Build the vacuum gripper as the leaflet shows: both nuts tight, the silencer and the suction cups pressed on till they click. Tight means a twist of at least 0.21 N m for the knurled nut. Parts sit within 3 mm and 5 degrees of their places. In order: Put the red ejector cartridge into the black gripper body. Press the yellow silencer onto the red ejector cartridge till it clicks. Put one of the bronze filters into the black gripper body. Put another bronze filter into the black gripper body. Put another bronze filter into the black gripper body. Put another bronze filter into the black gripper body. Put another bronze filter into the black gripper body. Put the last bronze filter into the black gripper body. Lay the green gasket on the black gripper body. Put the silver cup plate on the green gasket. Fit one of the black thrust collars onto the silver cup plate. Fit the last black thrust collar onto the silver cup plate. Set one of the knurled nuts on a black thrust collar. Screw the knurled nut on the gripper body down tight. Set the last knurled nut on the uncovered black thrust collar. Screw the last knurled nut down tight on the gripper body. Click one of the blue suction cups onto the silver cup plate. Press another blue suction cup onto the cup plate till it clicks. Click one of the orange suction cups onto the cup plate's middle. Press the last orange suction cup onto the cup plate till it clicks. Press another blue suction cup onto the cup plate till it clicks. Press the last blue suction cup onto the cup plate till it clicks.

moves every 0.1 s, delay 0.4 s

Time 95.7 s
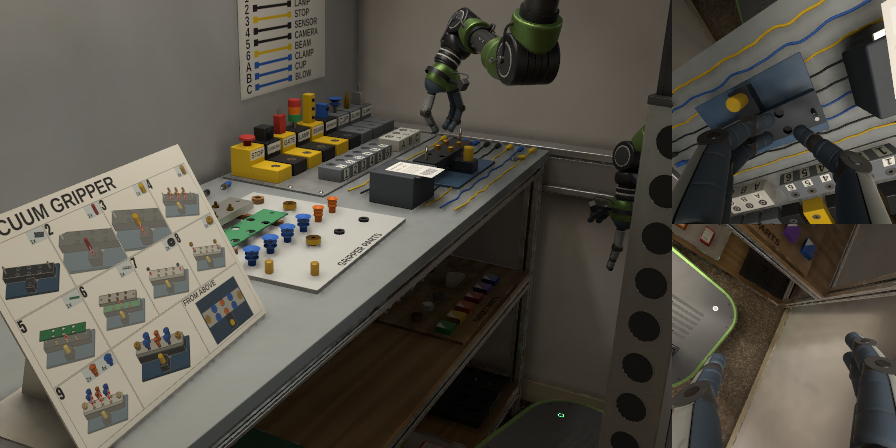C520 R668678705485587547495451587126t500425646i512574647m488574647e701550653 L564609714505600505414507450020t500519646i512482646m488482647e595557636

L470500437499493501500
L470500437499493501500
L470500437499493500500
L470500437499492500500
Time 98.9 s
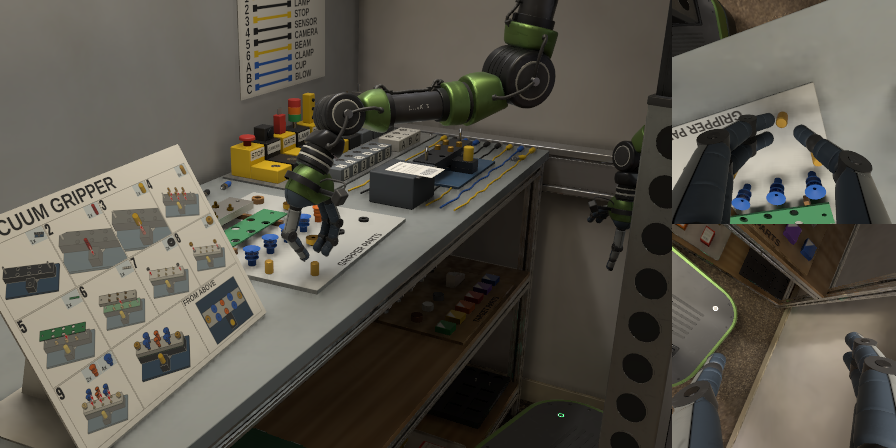C520 R668678705485587548495451587126t500425646i512574647m488574647e701550653 L493628566505600504424506435020t500519646i512482646m488482647e584559605

hold
hold
hold
L501499501
L501499502
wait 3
L501504500
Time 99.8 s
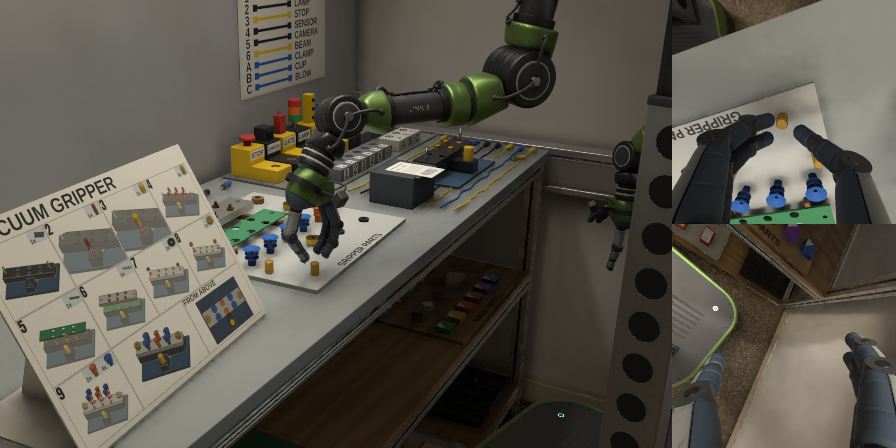C520 R668678705485587548495451587126t500425646i512574647m488574647e701550653 L494629566504600504424506435020t500519646i512482646m488482647e585559605

L501509501
L502512501
L501512501
L501509500
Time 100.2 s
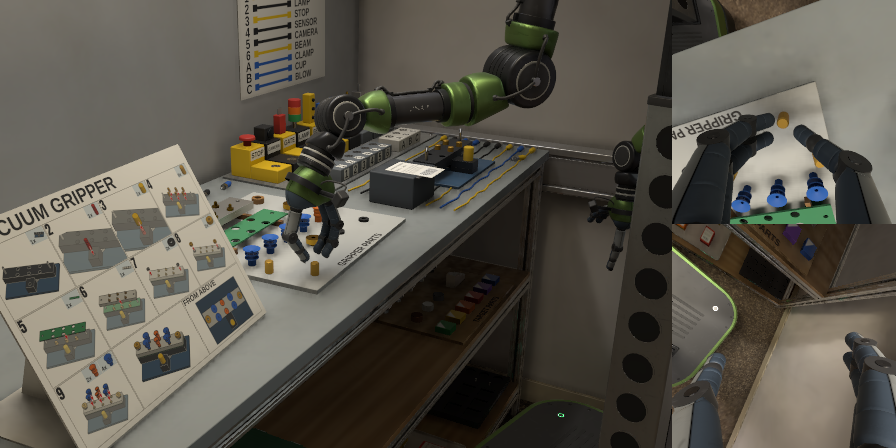C520 R668678705485587548495451587126t500425646i512574647m488574647e701550653 L494629566504600504424506435020t500519646i512482646m488482647e585559605

L501506500
hold
hold
hold
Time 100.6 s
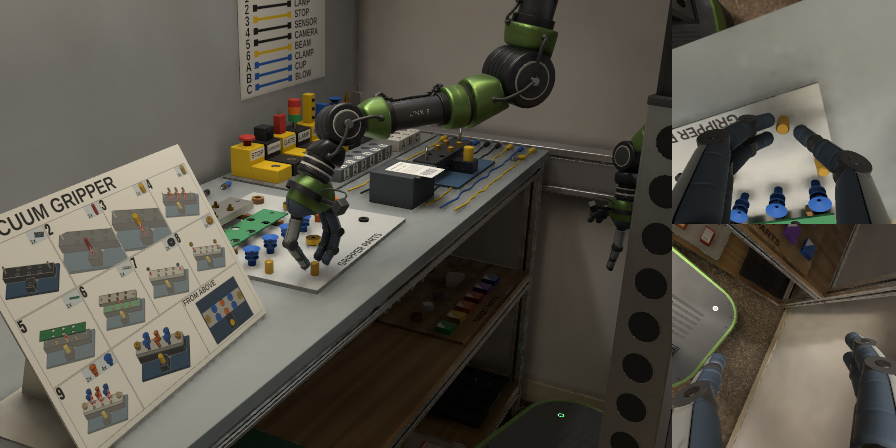C520 R668678705485587548495451587126t500425646i512574647m488574647e701550653 L494633566504600504424506435020t500519646i512482646m488482647e584559605

Lt500495500i500503500m500504500
Li500504500m500505500
Lt500495500i500504500
Lt500495500i500504500m500505500
Lt500495500i500504500m500505500
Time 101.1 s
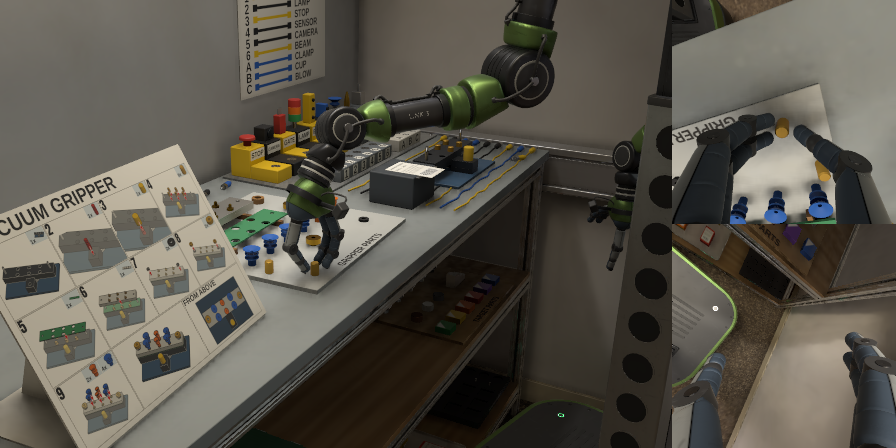C520 R668678705485587548495451587126t500425646i512574647m488574647e701550653 L494634566504600504424506435020t500519646i512482646m488482647e584559605

Lt500495500i500504500m500505500
Lt500499500i500502500m500501500
Lt500496498i500502499m500502499
Lt500493497i500504498m500505498
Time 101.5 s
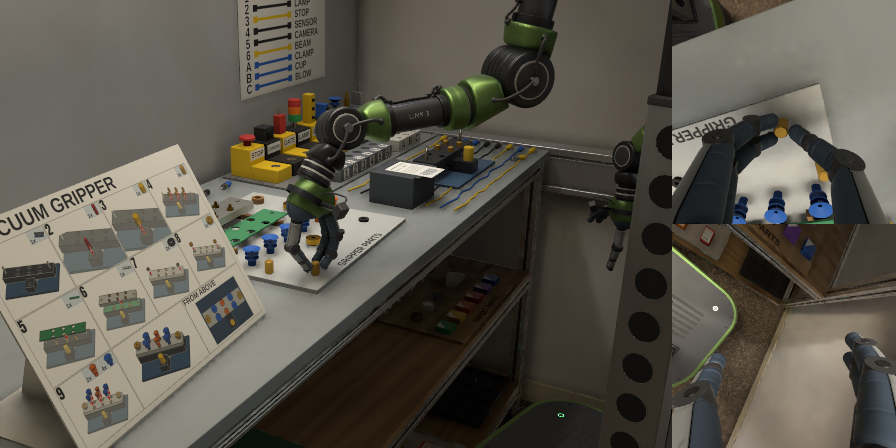C520 R668678705485587548495451587126t500425646i512574647m488574647e701550653 L494634566504600504424506435009t500513646i512486646m488487647e584559605

Lt500491495i500506497m500507497
Lt500492496
Lt500492496i500507497m500507497
Lt500492497
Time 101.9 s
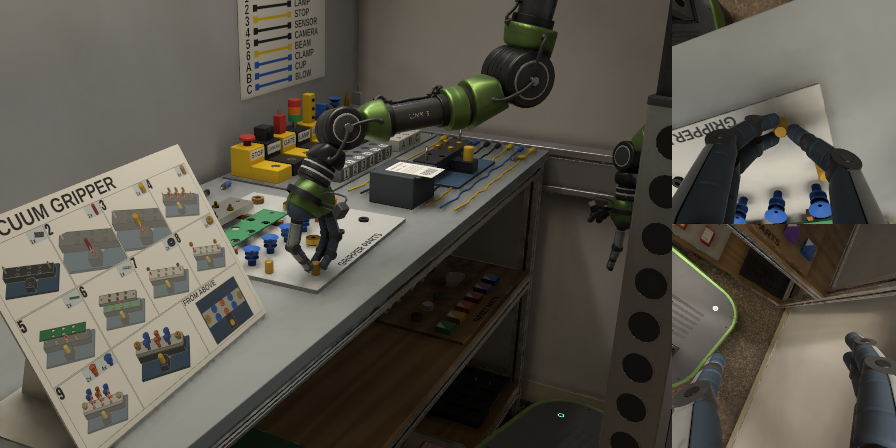C520 R668678705485587548495451587126t500425646i512574647m488574647e701550653 L494634566504600504424506435007t500511646i512487647m488488647e584559605

L501493501
L501481500
L501464502
L502447504500501500500
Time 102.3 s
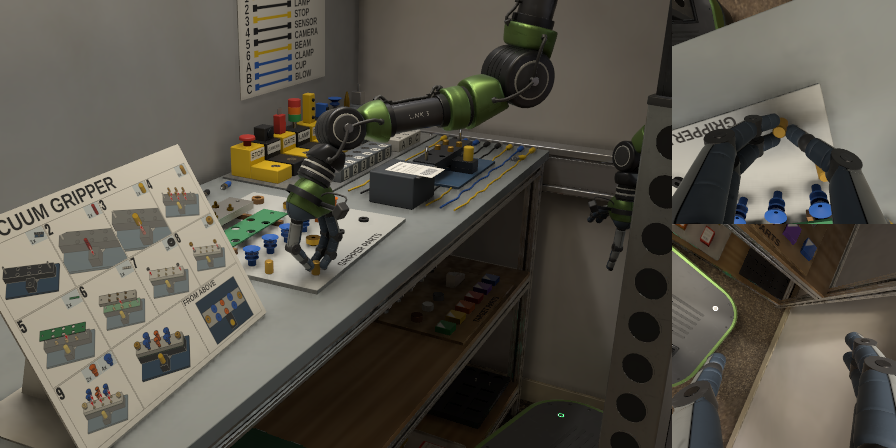C520 R668678705485587548495451587126t500425646i512574647m488574647e701550653 L494634566504600504424506435004t500510645i512487646m488489646e584559605

L506440514
L512441526500502500500
L518453541
L523468552500502499500
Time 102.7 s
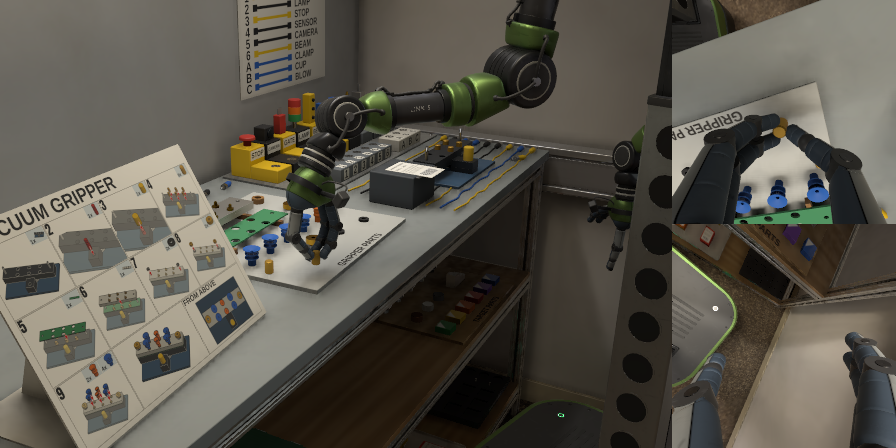C520 R668678705485587548495451587126t500425646i512574647m488574647e701550653 L494629566504600504424505435004t500510645i512487646m488490646e585559605

L527482560500502499500
L528492564
L529497565501502500500
L529499565501502500500
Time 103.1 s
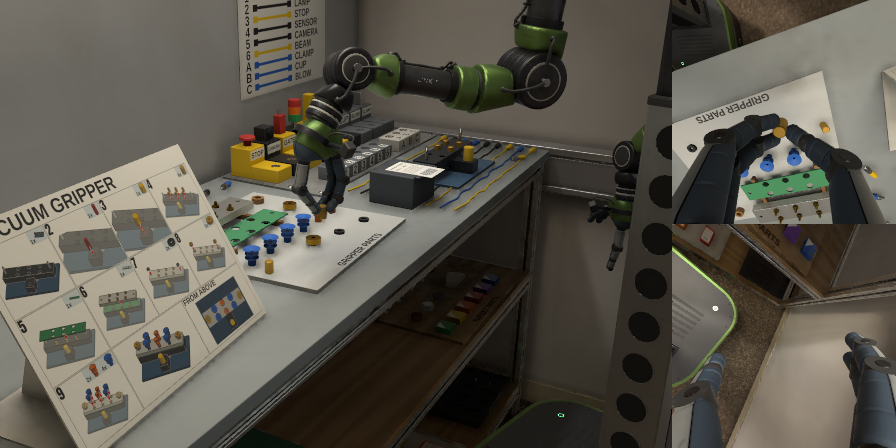C520 R668678705485587548495451587126t500425646i512574647m488574647e701550653 L496611573504600503423505437004t500510645i512487646m488490646e590560608

L529500564
L528500565501502499500
L528501565501502499500
L528500565
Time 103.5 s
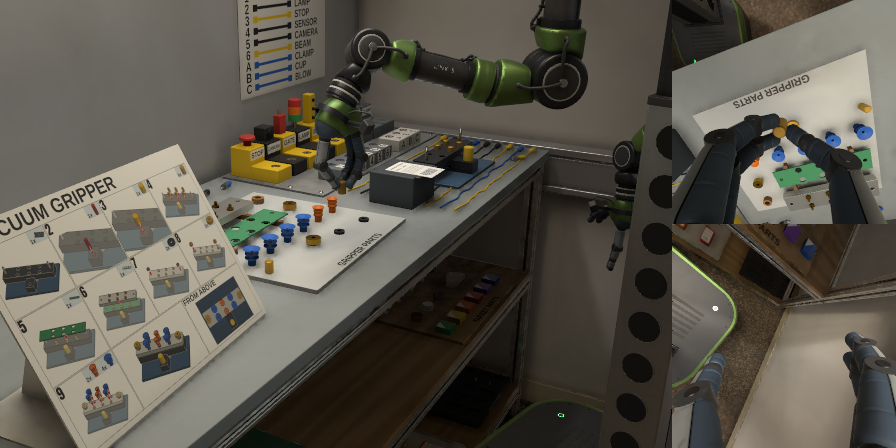C520 R668678705485587548495451587126t500425646i512574647m488574647e701550653 L506606597504600503421505439004t500510645i512487646m488490646e602561611

L529501565501502500500
L528500565501502500500
L528500565
L528500565501502499500
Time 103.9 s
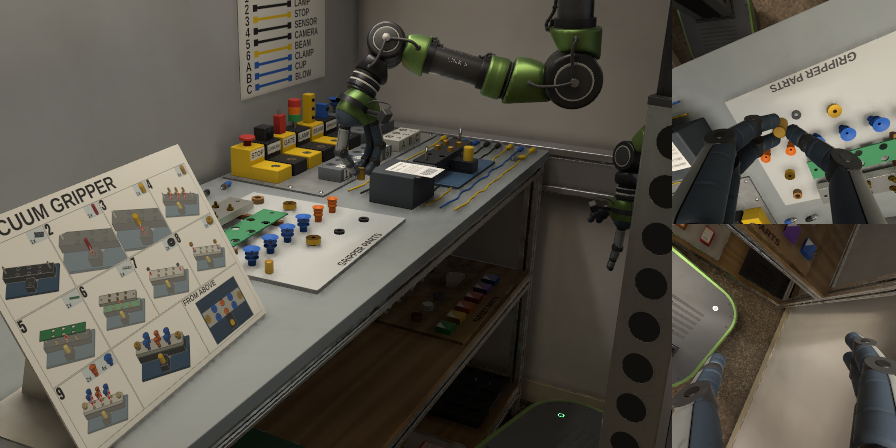C520 R668678705485587548495451587126t500425646i512574647m488574647e701550653 L515606618504600503420505440004t500510645i512487646m488490646e610561609

L528500566
L528500566501502499500
L528500566
L528501566500502499500t500493498i500508498
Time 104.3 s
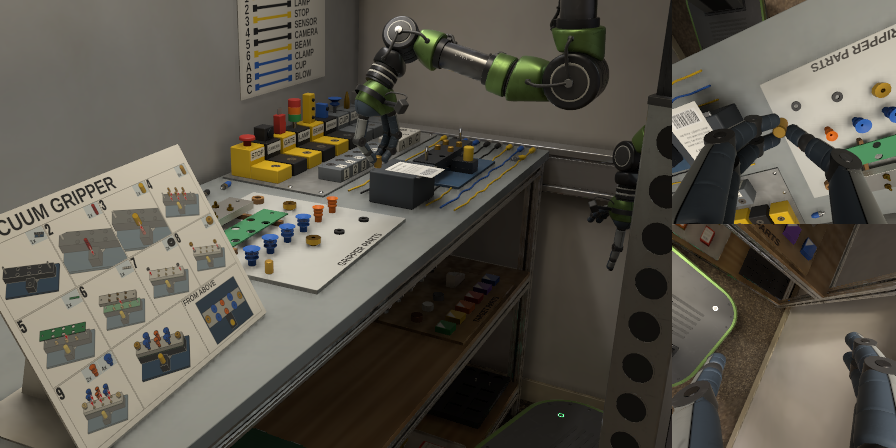C520 R668678705485587548495451587126t500425646i512574647m488574647e701550653 L523606637504600503419505442004t500510645i512487646m488490646e611560606

L528500566500502499500
L528500566501502499500
L528500566501502500500
L528500565501502500500
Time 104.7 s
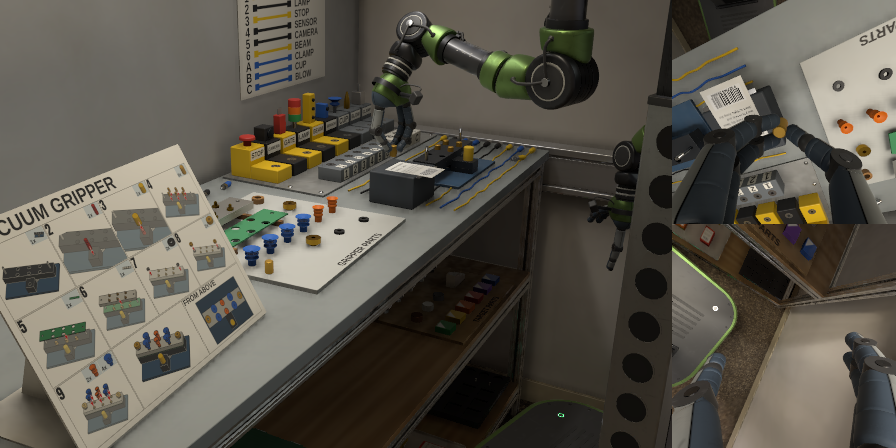C520 R668678705485587548495451587126t500425646i512574647m488574647e701550653 L532606659504600503418505443004t500510645i512487646m488490646e605561607

L528499565501502499500
L528499565501502499500
L528500565501502499500
L528503564500502500500
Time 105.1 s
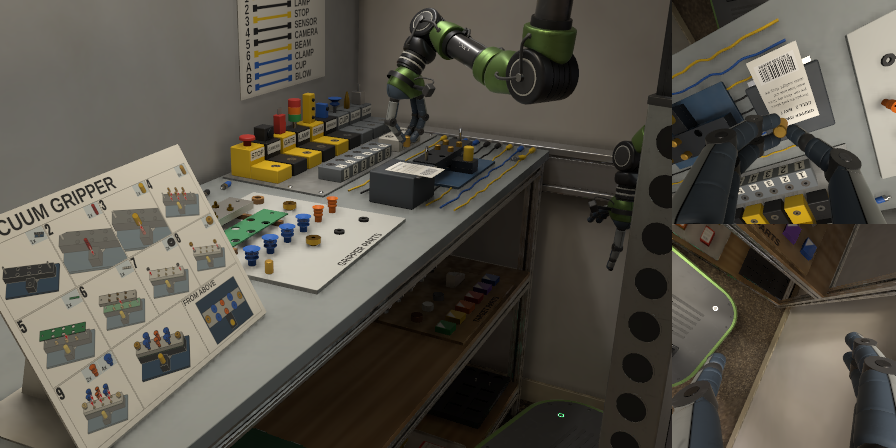C520 R668678705485587548495451587126t500425646i512574647m488574647e701550653 L542606684504600502416505445004t500510646i512488647m488490646e598561616

L526512560
L524526553
L518536540501501499500
L512537524
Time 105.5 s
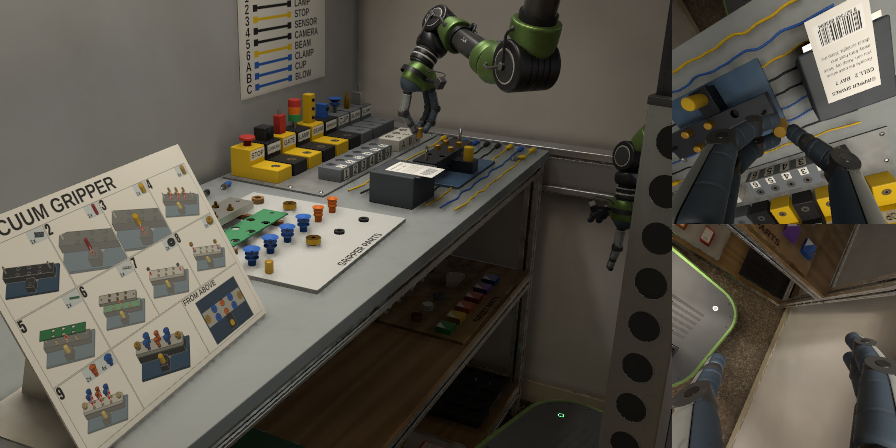C520 R668678705485587547495451587126t500425646i512574647m488574647e701550653 L551607706504600503415505447004t500510646i512488647m488490646e593559631

L505529510
hold
hold
Lt500495498i500506498m500504499
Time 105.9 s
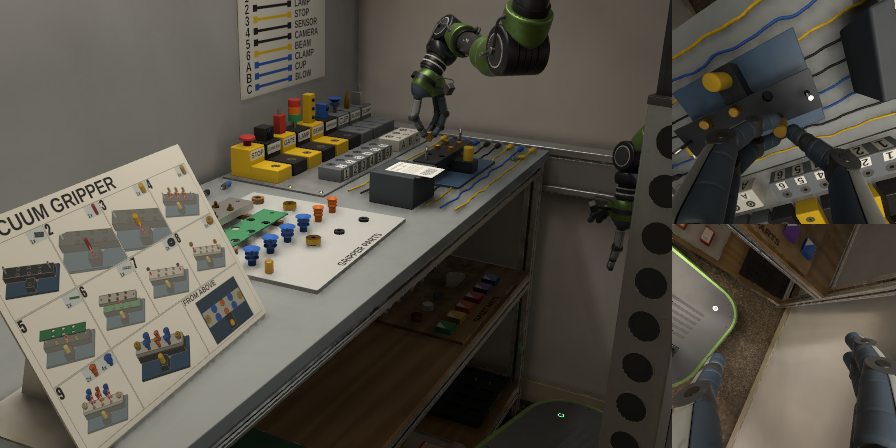C520 R668678705485587547495451587126t500425646i512574647m488574647e701550653 L558615723504600502415505448004t500510646i512488647m488490646e592554646

hold
hold
Li500506497
hold
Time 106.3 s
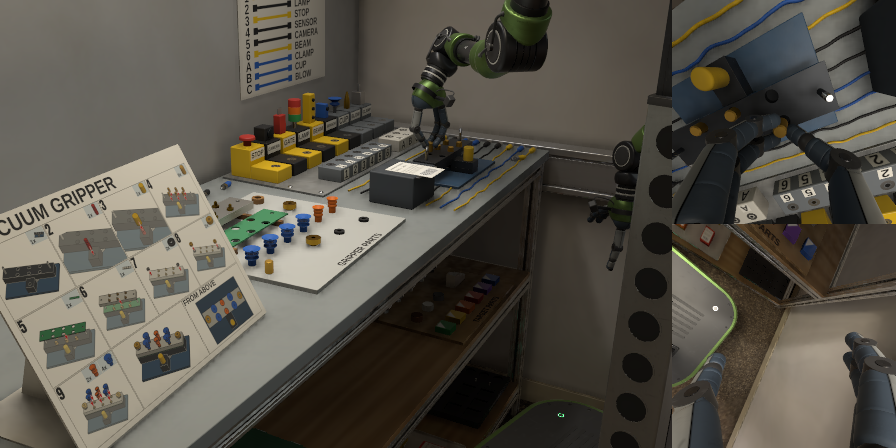C520 R668678705485587547495451587126t500425646i512574647m488574647e701550653 L559621725505600502414506449004t500510646i512488647m488490646e592552649

hold
hold
hold
L500500498
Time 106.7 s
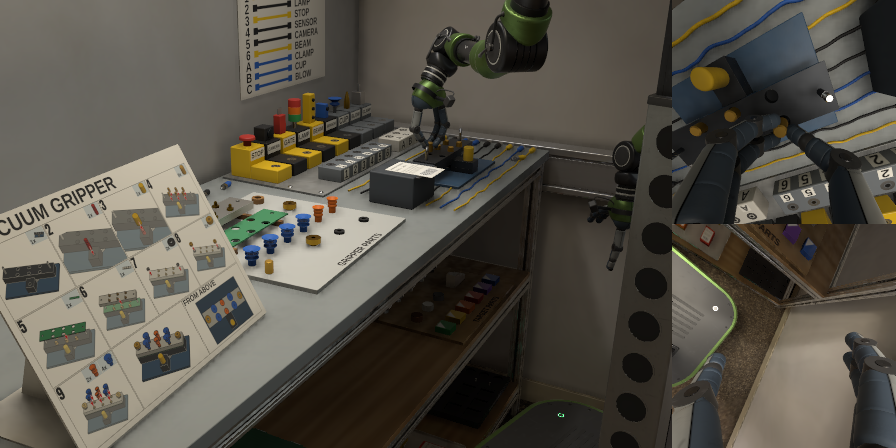C520 R668678705485587547495451587126t500425646i512574647m488574647e701550653 L559621725505600503414506449005t500511646i512487647m488490647e592552649

hold
L500500498
hold
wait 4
L500500499
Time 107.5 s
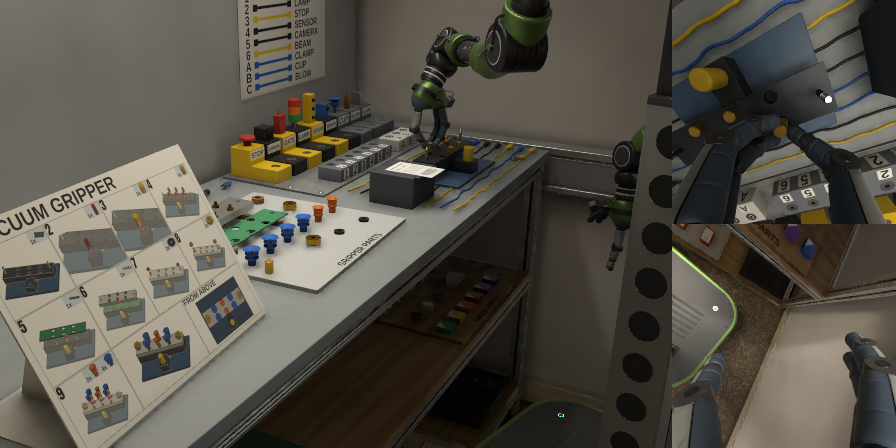C520 R668678705485587547495451587126t500425646i512574647m488574647e701550653 L559621724505600503414506449005t500511646i512488646m488490647e592553649

L499501499502500500500
L499503499
L499504499
L500505499
L500505499
L500506499
L500505499
L500504499
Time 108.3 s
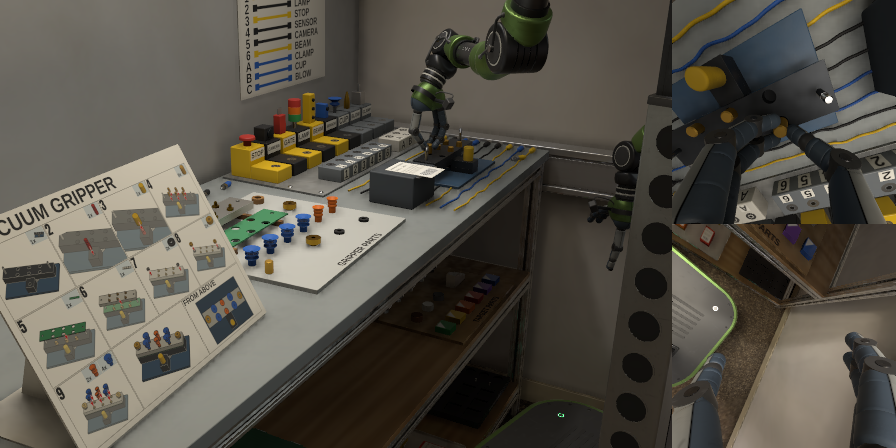C520 R668678705485587547495451587126t500425646i512574647m488574647e701550653 L558622724505600504414507449005t500511646i512488646m488490647e592553648

L501502499
hold
L501500499
hold
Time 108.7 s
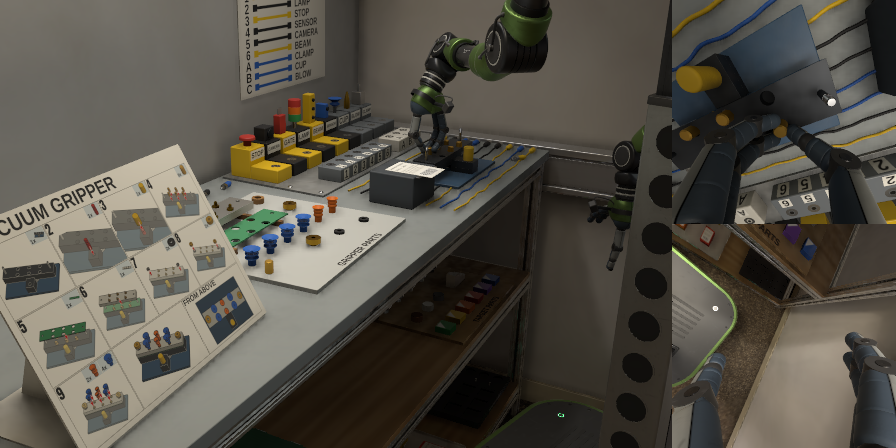C520 R668678705485587547495451587126t500425646i512574647m488574647e701550653 L558624724505600504414507449005t500511646i512488646m488490647e592553648

hold
Lt500497499i500503499m500502499
Lt500501500i500501500m500501500
Lt500502500i500499500m500498500
Lt500503500i500497500m500497500
Lt500504500i500496500m500496500
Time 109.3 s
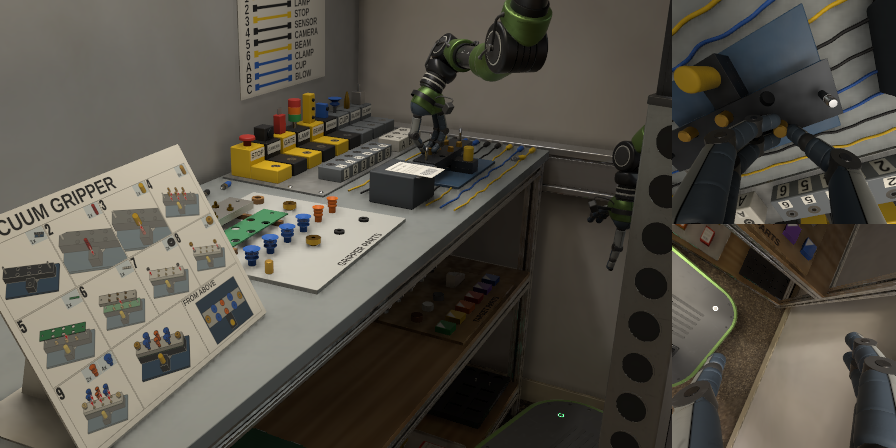C520 R668678705485587547495451587126t500425646i512574647m488574647e701550653 L558625724505600504414506449005t500511646i512487646m488490647e592553649

Lt500505500i500496500m500496500
Li500497500m500496500
Lt500504501i500500499m500498500
Lt500504501i500502500
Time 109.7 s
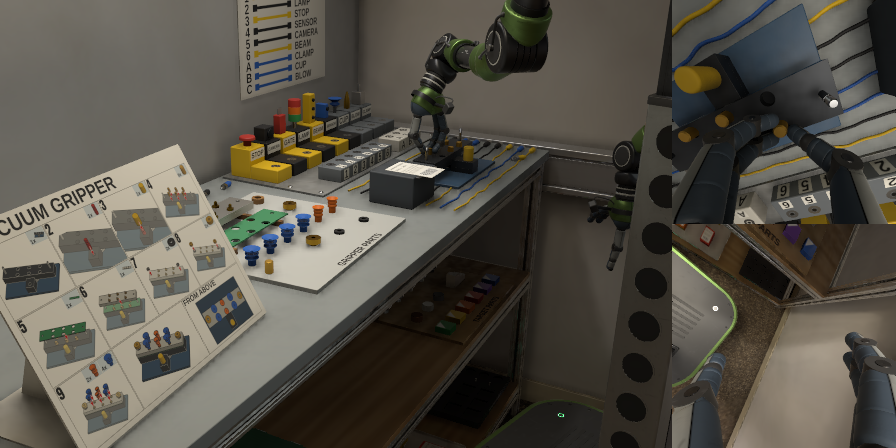C520 R668678705485587547495451587126t500425646i512574647m488574647e701550653 L558625724505600504414506449009t500512645i512485646m488487647e592553649

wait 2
Li500501500
L500493499
L500481499
L497468493t500503500i500498500m500498500
L491458483t500502500
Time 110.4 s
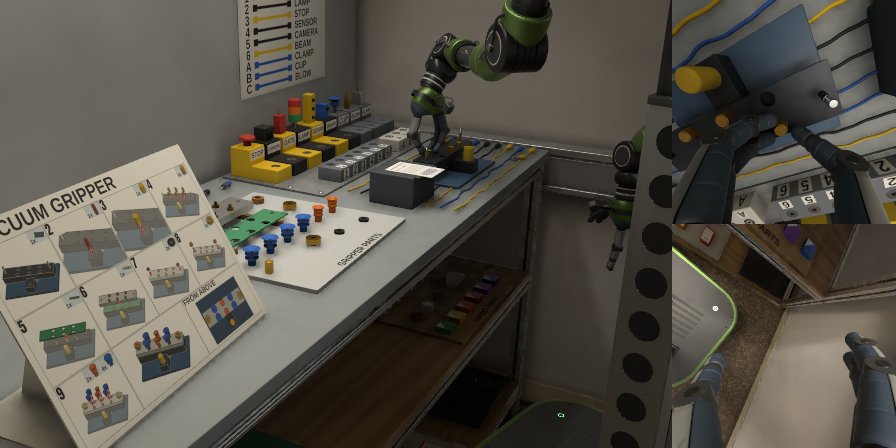C520 R668678705485587547495451587126t500425646i512574647m488574647e701550653 L558625724505600504414506449016t500517645i512484646m488484647e592553649

L483460467500499500500t500501500
L475471453i500498500
L469484443
L466493438
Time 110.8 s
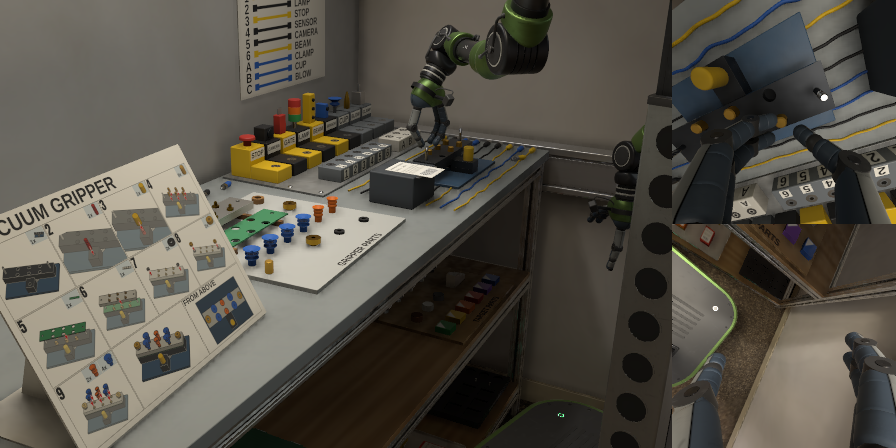C520 R668678705485587547495451587126t500425646i512574647m488574647e701550653 L558618723505600504414506449019t500519646i512484646m488483647e592553647

L466497437
L466499437
L466500437499499501500
L466500437
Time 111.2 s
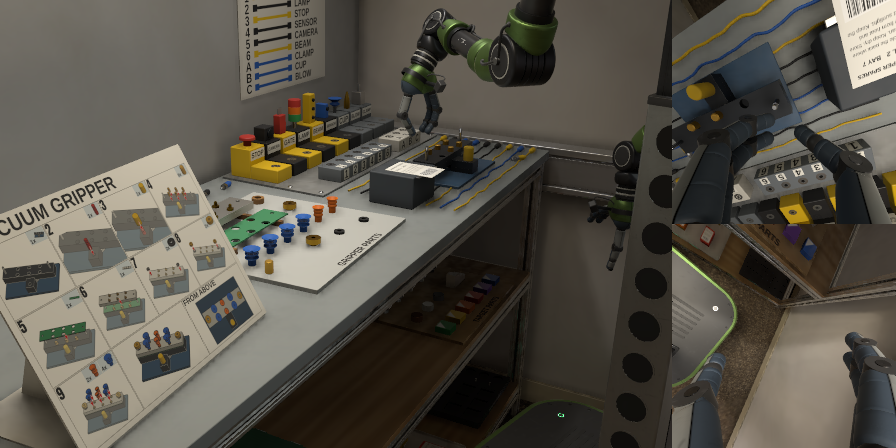C520 R668678705485587547495451587126t500425646i512574647m488574647e701550653 L550609709505600505415507448021t500520646i512482646m488482647e592557636

L467500437
L467499438
L466499438
L466500438
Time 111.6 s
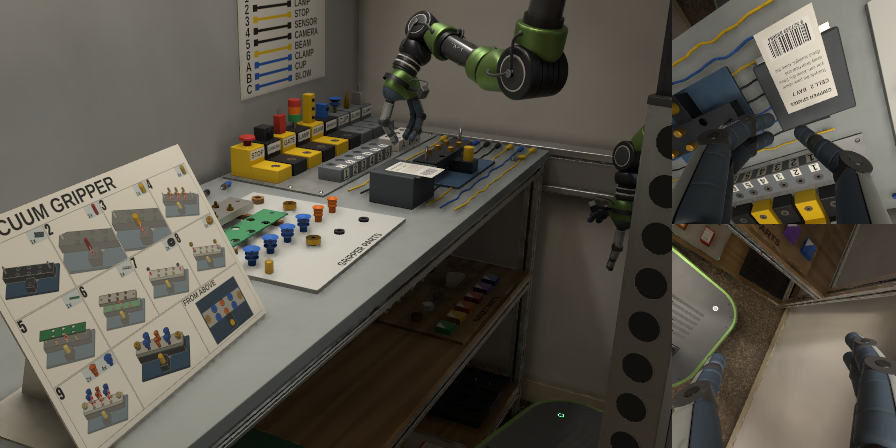C520 R668678705485587547495451587126t500425646i512574647m488574647e701550653 L538609687505600505415507448021t500520646i512481646m488482647e595560622

L466500438
L466500438499499501500
L466500438
L466499438
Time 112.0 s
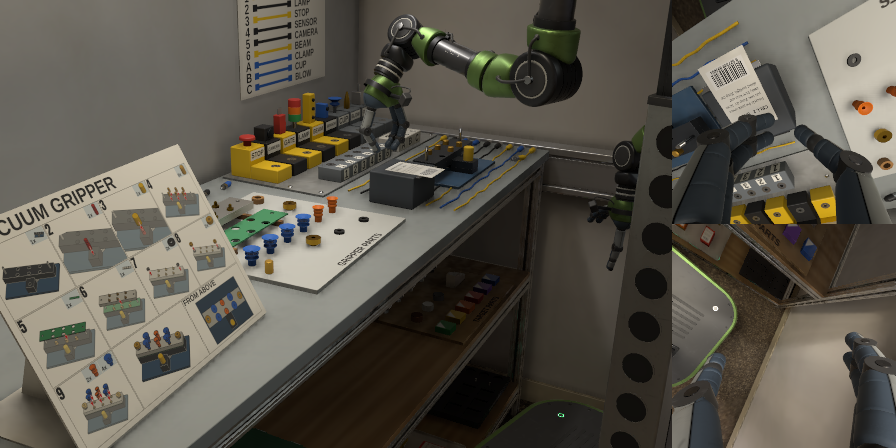C520 R668678705485587547495451587126t500425646i512574647m488574647e701550653 L527609666505600505415507447021t500520646i512481646m488482647e599561613

L466500438
L466500438
L466500438499499501500
L466499438
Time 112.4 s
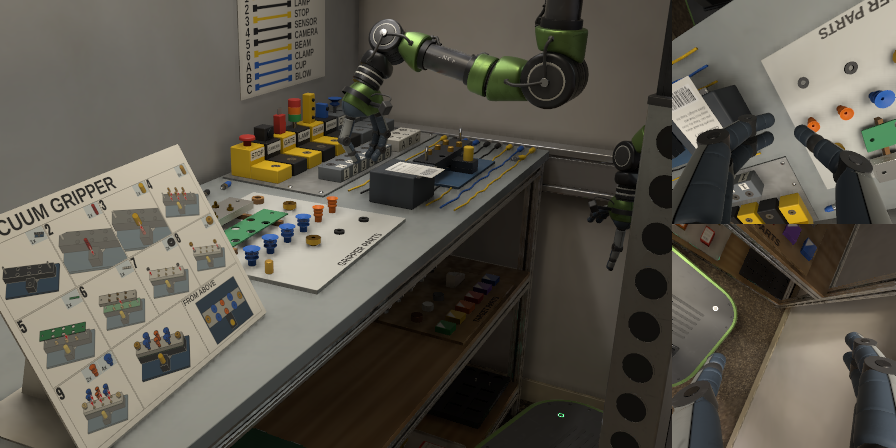C520 R668678705485587548495451587126t500425646i512574647m488574647e701550653 L516609646505600504416507447021t500520646i512481646m488482647e602561610

L466499438
L465500438
L465499438
L465499438
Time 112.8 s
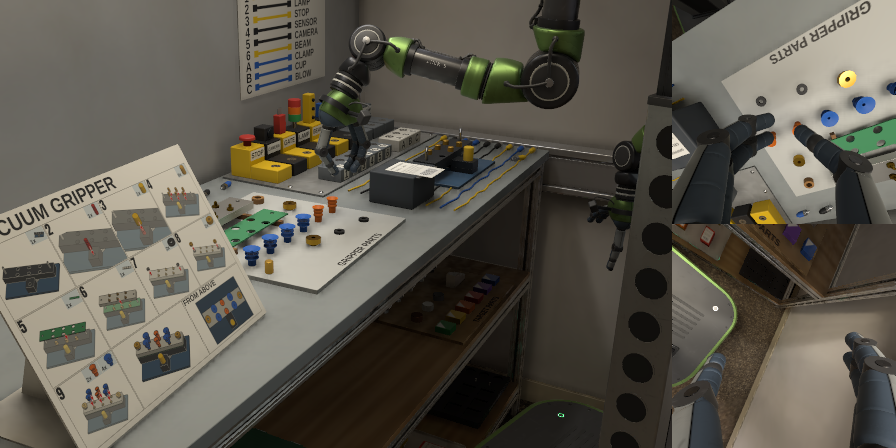C520 R668678705485587548495451587126t500425646i512574647m488574647e701550653 L505609625505600504416506446021t500520646i512481646m488482647e601561611

L466499438
L466499438499499500500
L467502438
L467507439
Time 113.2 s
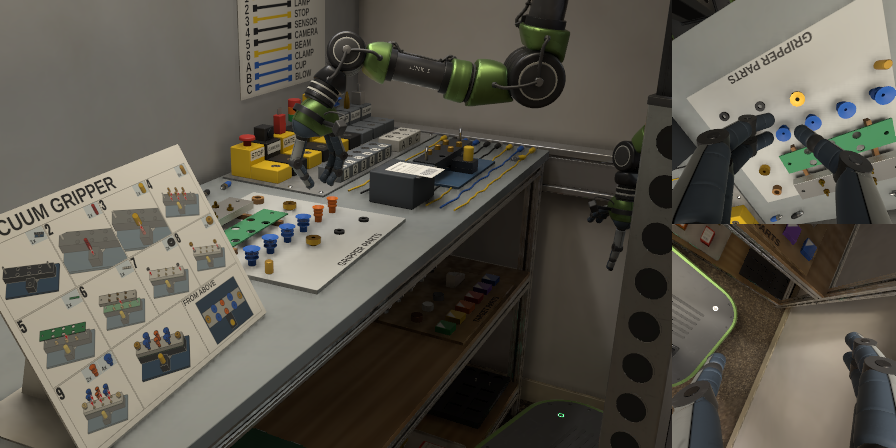C520 R668678705485587548495451587126t500425646i512574647m488574647e701550653 L493609604505600504416506446021t500520646i512481646m488482647e593561611

L471520445
L476535455
L484544469499500501500
L492542483
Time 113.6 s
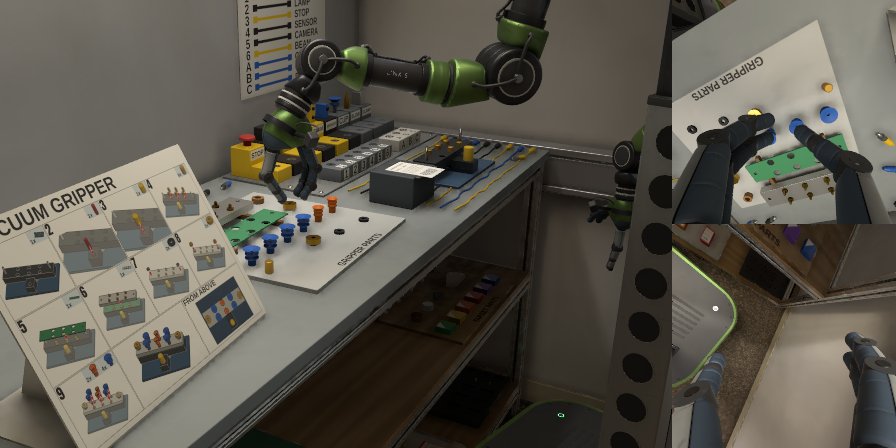C520 R668678705485587548495451587126t500425646i512574647m488574647e701550653 L482609583505600504417507445021t500520646i512481646m488482647e580559607

L497531494
L500517499
hold
hold
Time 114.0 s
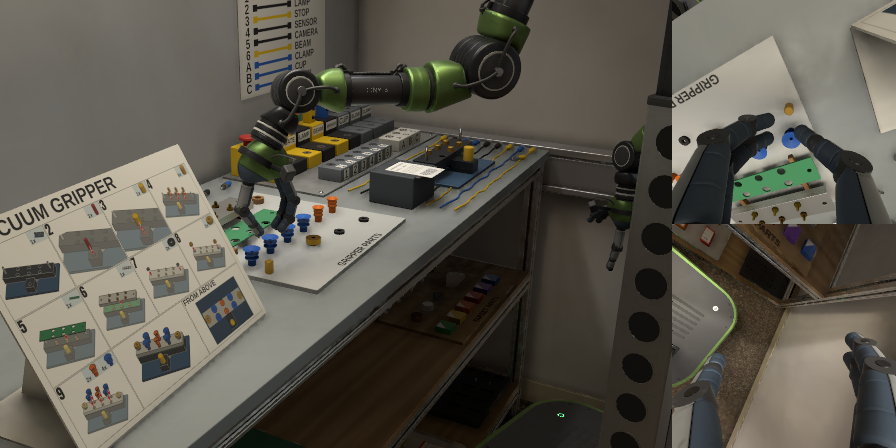C520 R668678705485587548495451587126t500425646i512574647m488574647e701550653 L474619569505600504417507445021t500520646i512481646m488482647e569555601

hold
hold
hold
hold
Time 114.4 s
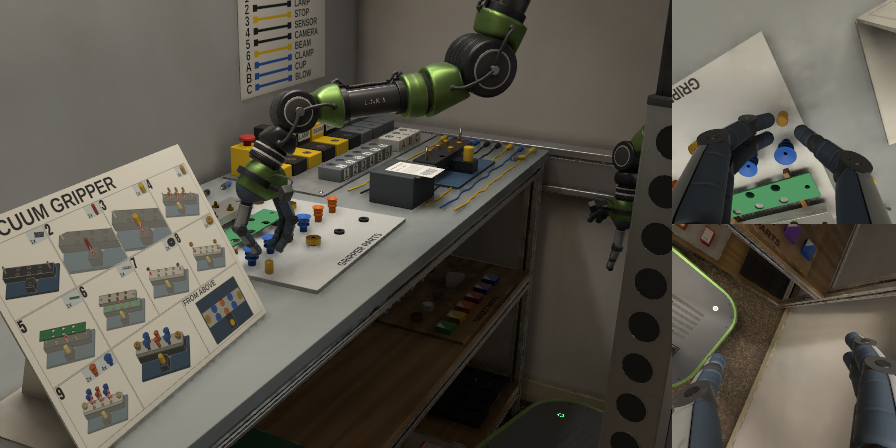C520 R668678705485587548495451587126t500425646i512574647m488574647e701550653 L473627567505600503417506445021t500520646i512481646m488482647e566554600

hold
L502499501
L502499502
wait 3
L502506501
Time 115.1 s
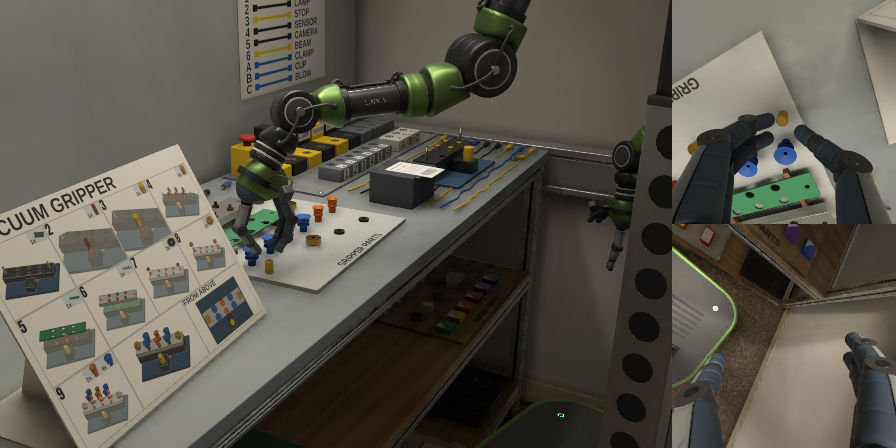C520 R668678705485587548495451587126t500425646i512574647m488574647e701550653 L473627567505600503417505445021t500520646i512481646m488482647e567554600

L502513501
L502517501
L501516501
L501512501
L501508501
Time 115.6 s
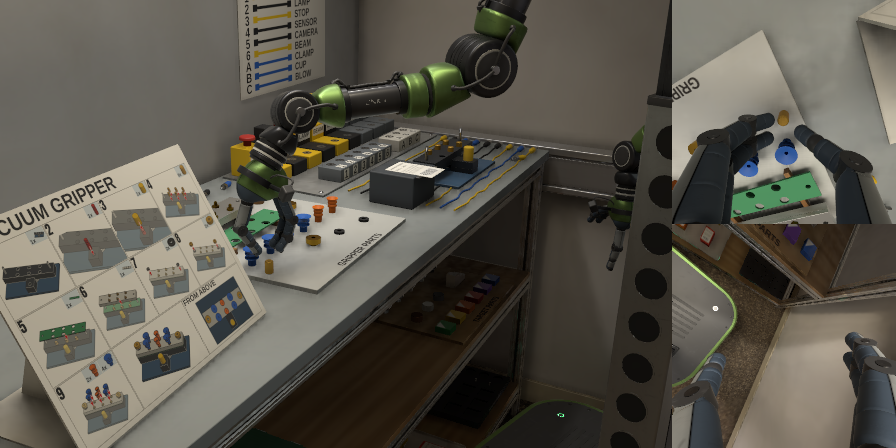C520 R668678705485587548495451587126t500425646i512574647m488574647e701550653 L473627568505600503417505445021t500520646i512481646m488482647e567554600

hold
L501501500
hold
Lt500495500i500504500m500505500
